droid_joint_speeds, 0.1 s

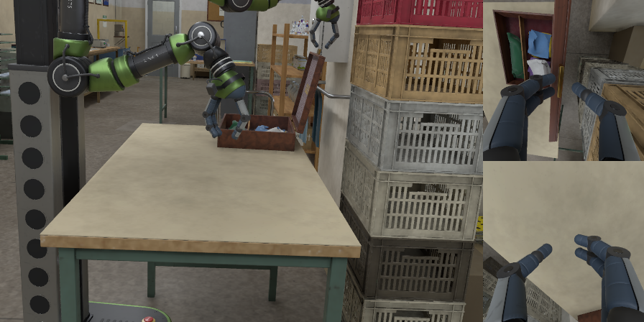R joints -5 -11 125 -16 -77 -157, 443 -219 1032, 0 0 -100, -94 34 0, 34, tips 0 -26 145, 12 25 147, -12 25 146. L joints 32 63 47 13 -78 150, 710 608 1243, -11 7 -99, 99 6 -11, 25, tips 0 22 145, 12 -21 147, -12 -20 147. Torso joints 784. Base. Camera 593 -1505 1286, -8 97 -25, 99 9 5

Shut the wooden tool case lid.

[0.00, 0.00, 0.00, 0.00, 0.00, 0.00, 0.73, 0.000, 0.000, 0.000, 0.000, 0.000, 0.000, 0.000, 0.000, 0.000, 0.00, -0.04, 0.00, 0.00, 0.04, -0.04, 0.83, 0.000, -0.026, -0.010, 0.000, 0.022, -0.010, 0.000, 0.012, -0.011, 0.000, 0.000, 0.000, 0.00]
